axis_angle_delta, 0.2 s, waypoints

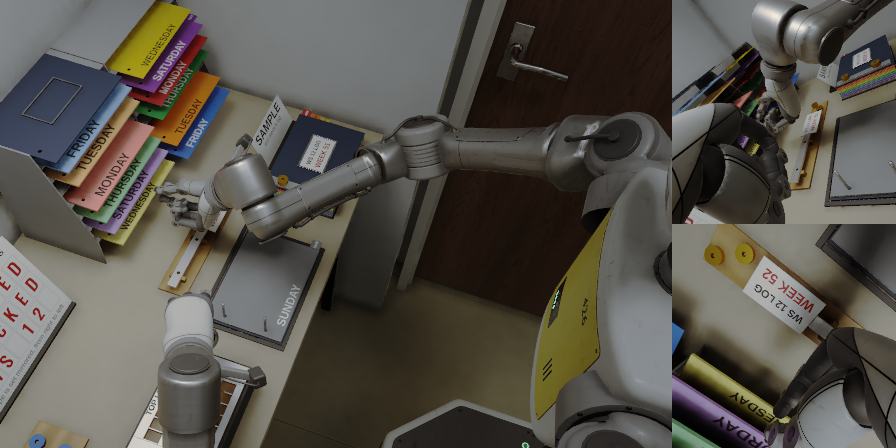R 808 -151 120, 98 0 -21, -21 0 -98, 0, tips 17 39 134, 17 62 136, 6 47 80, -11 43 71. L 618 90 160, 13 -23 -96, -49 83 -27, 0, tips 25 -66 95, 24 -60 110, 6 -43 69, -11 -41 63. Base. Camera 346 483 1128, 12 -56 -82, -95 -31 8

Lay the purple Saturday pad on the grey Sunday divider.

right position: 2.0 -0.2 -1.0; rotation: -0.07 -0.28 0.96 0.3; gripper: 0.0; thumb: 0.0 0.0 0.0; index: 0.0 0.0 0.0; middle: 0.0 0.0 0.0; ring: 0.0 0.1 0.0
left position: 0.0 0.0 0.0; rotation: -0.84 0.51 -0.21 0.1; thumb: -0.1 0.2 0.8; index: -0.1 0.8 -3.5; middle: 0.0 0.0 0.0; ring: 0.0 0.0 0.0
base: 0.0 0.0 0.0
